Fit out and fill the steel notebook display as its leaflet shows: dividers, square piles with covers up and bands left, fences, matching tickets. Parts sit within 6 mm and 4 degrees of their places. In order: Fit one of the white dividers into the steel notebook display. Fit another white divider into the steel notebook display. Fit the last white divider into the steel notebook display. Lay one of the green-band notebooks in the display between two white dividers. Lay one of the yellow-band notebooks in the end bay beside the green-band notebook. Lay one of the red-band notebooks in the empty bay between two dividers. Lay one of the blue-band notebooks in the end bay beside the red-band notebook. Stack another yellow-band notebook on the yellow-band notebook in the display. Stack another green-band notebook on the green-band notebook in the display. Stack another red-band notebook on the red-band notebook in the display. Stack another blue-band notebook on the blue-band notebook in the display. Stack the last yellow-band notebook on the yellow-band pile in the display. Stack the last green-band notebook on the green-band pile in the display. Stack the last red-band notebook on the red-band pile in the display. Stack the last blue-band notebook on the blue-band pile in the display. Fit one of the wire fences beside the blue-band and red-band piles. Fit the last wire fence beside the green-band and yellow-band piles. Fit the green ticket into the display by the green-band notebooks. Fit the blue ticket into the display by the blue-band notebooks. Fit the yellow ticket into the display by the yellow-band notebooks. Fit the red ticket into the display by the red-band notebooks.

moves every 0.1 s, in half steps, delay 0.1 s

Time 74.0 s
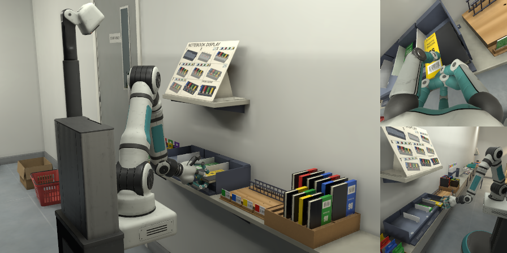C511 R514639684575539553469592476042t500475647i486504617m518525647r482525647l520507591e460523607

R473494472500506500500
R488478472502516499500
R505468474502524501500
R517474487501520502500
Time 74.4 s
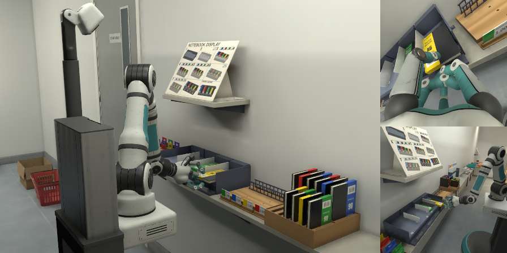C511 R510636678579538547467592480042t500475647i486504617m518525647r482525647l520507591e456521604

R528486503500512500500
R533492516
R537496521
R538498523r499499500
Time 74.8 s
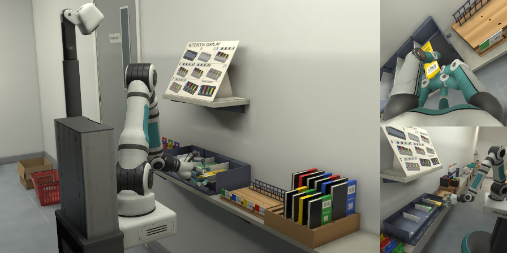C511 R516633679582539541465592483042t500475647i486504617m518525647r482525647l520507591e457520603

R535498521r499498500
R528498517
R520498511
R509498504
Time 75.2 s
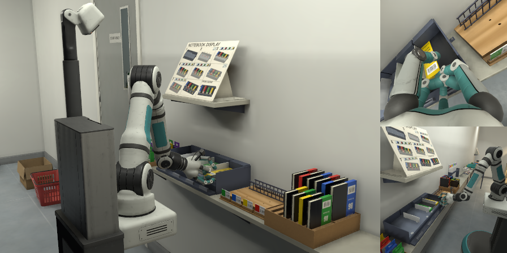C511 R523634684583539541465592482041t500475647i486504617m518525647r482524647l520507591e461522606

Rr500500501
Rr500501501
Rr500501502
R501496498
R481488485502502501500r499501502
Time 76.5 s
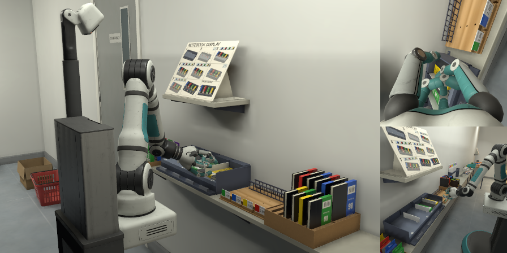C511 R523619668590540515458575552041t500475647i486504617m518525647r482524647l520507591e457517594

R567472452557568511500
R574476452558568508500
R578478451558568507500
R578482453557568505500
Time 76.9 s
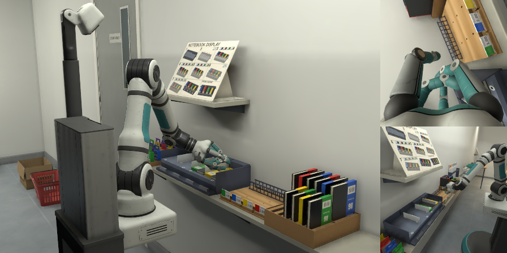C511 R538614657588546488492538592041t500475647i486504617m518525647r482525647l520507591e460516592

R580482453557570503500
R580482451556570499500
R580482451555570497500
R578484451557568494500
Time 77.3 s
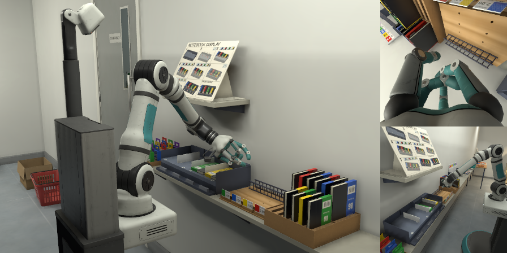C511 R556611646575558467543496590041t500475647i486504617m518525647r482525647l520507591e467517593

R578482453556568493500
R576482454554570491500
R576484454551572490500
R577484456551572490500
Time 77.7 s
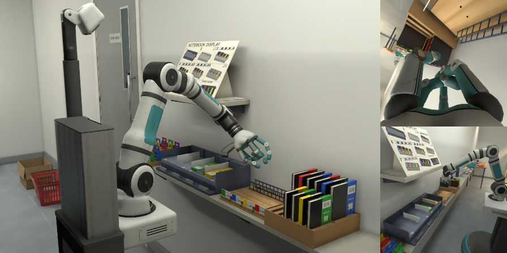C511 R572608636557570458580462546041t500475647i486504617m518525647r482525647l520507591e476519592

R577482456551570488500
R576482454550572486500
R576482452550572486500
R576482452549572488500
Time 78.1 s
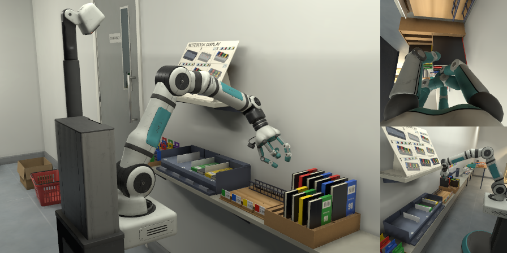C511 R589605626541582460584449480041t500475647i486504617m518525647r482525647l520507591e486522591

R572482453549572488500
R563484457543564490500
R550486465533550491500
R528492480519528495500
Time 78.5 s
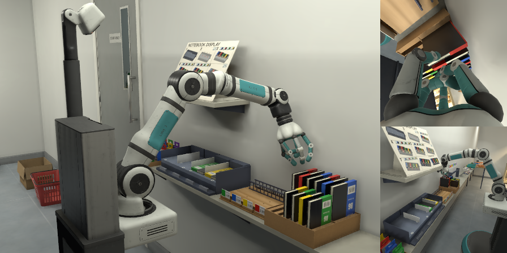C511 R603602618530591471559458431041t500475647i486504617m518525647r482525647l520507591e496526588

hold
hold
hold
R499498498
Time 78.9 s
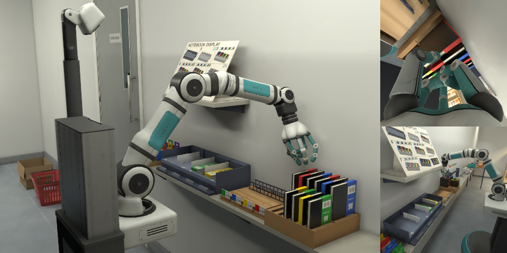C511 R606601616529592475548463421041t500475647i486504617m518525647r482525647l520507591e498527587

hold
R499508498
R499524498500502500500
R499532498
R499532498
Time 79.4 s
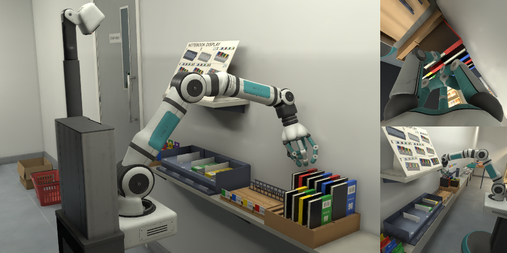C511 R606604616529592474548463420041t500475647i486504617m518525647r482525647l520507591e499528587

R499528498
R499526498
R499526498
R499526498
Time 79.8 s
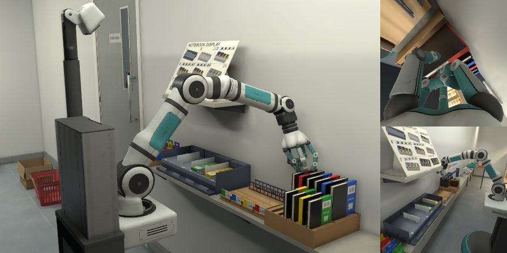C511 R607611616529592474548463420041t500475647i486504617m518525647r482525647l520507591e500529588

R499520498
R497510497
hold
hold
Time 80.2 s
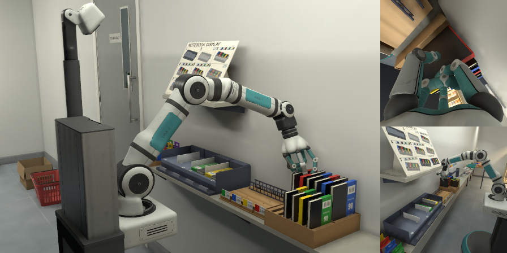C511 R606615616529592474548463420041t500475647i486504617m518525647r482524646l520507591e501529588

Rr499501501
Rt500510501m496494501
Rt500517495m492489496r503495500
Rt500519493m492489495r504494501
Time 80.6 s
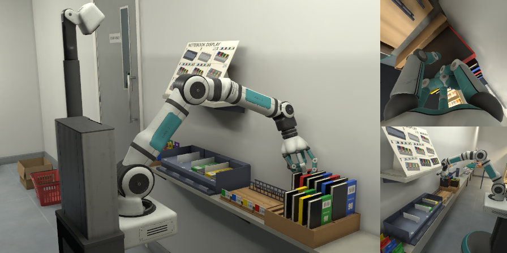C511 R606615616529592474548463420037t500480648i486504617m517523647r482525647l520507591e501529588

Rt500521489m491488493r509488494
R499498498t500519489m491488492r509488493
Rt500518490r509488492
R499496498499500498500t500520486
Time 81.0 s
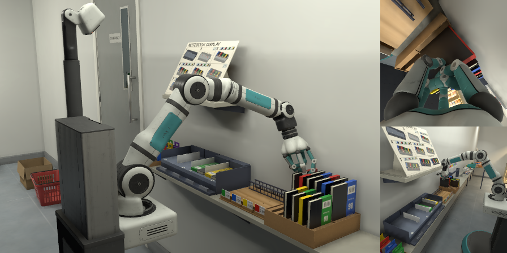C511 R606615616528592474548463420020t500493644i486504617m512520645r486520646l520507591e501529588

Rt500523481
Rt500523482
hold
hold
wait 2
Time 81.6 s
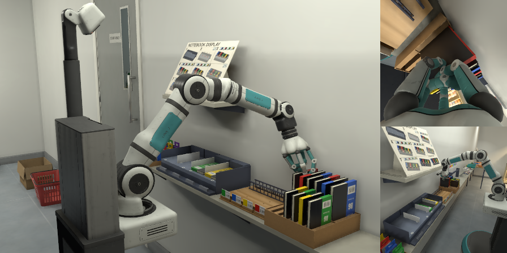C511 R606615616529592474548463420020t500495644i486505617m512521646r487521646l520507591e501529588

hold
hold
R499466496
R497434497
R497420497
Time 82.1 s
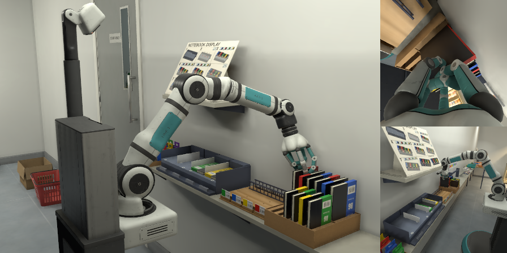C511 R607611616529592474548463420020t500495644i486504617m512522646r487521646l520507591e500529588

R498424499
R489434505495494495500
R474448518492488492500i496502494
R445472540486478487500i497502495
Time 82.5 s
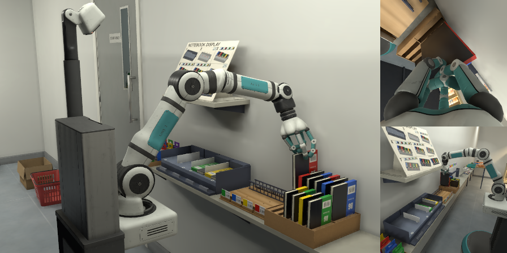C511 R606597616531591474549461422020t500496644i486504617m512522646r487522646l520507591e496526586

R420492562481470483500i497502496
R403500575480468481500t500520483
R398502581482466482500
R396502579484464482500
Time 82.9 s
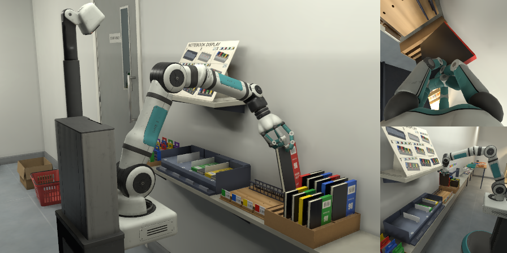C511 R587594631550582471558444441020t500496643i486504617m512522646r487522647l520507591e482519587

R395500577488464480500
R395498577492464479500
R397498577493462481500
R400496580495460481500
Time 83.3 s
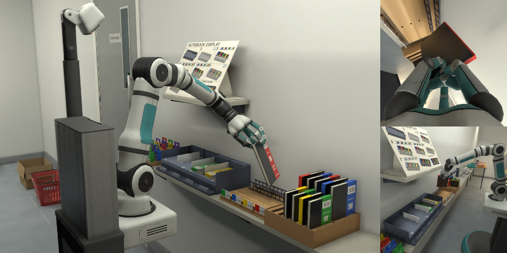C511 R565594650569570481562430464020t500496643i486504617m512522646r487522647l520507591e468515584

R405494583497462480500
R408494586498462484500
R413494589498464486500
R418494594501466487500
